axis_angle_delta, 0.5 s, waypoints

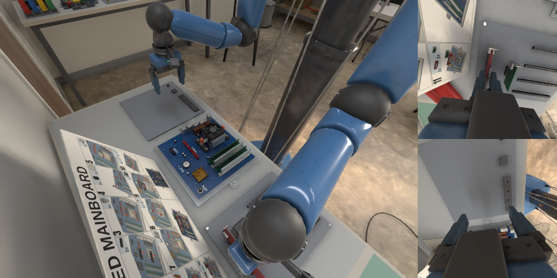R 411 -279 126, 0 0 -100, -100 0 0, 94. L 562 281 64, 0 0 -100, -100 0 0, 13. Base. Camera 675 271 556, -40 -47 -78, -78 62 3

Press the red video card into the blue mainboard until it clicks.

right position: 0.0 0.0 0.0
left position: 0.1 0.0 0.1; gripper: 0.0
base: 0.0 0.0 0.0
